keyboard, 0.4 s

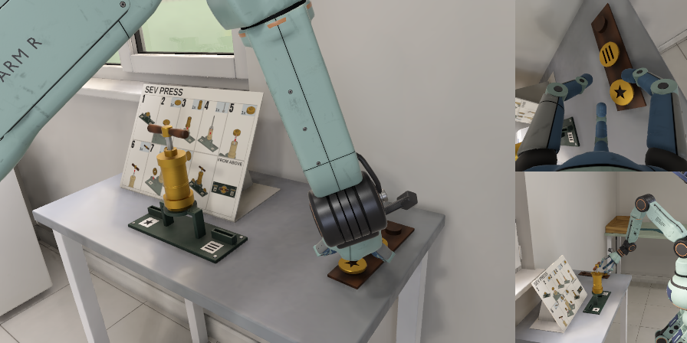R 136 399 622, 20 64 74, -17 77 -61, 54, tips 0 -23 151, 36 20 147, -36 21 147. Base. Camera 470, -3 39 92, 100 8 0

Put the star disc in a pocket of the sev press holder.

> f3 x10 thumb 0 11 -3
